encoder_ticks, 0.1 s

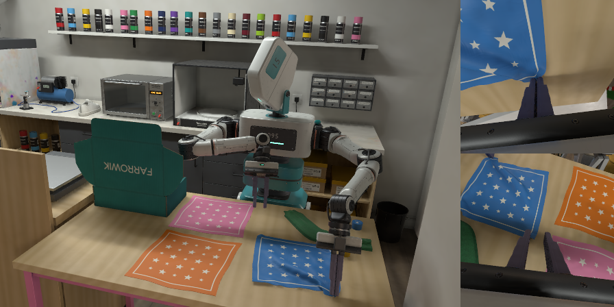R joints 86 16 -82 125 -128 101 90, 431 12 120, 60 13 -79, 22 -98 1, 28. L joints 91 32 -105 56 -96 54 -148, 724 303 18, 47 2 -88, -5 100 0, 2. Torso joints 317. Base. Camera 1704 224 747, -92 -24 -32, -27 96 4
3022,2233,1117,3472,594,3192,3068,28,3086,2417,851,2686,960,2657,362,2,317,0,0,2048

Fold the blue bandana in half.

3023,2233,1117,3471,594,3191,3068,28,3084,2417,851,2685,961,2657,361,22,317,0,0,2048
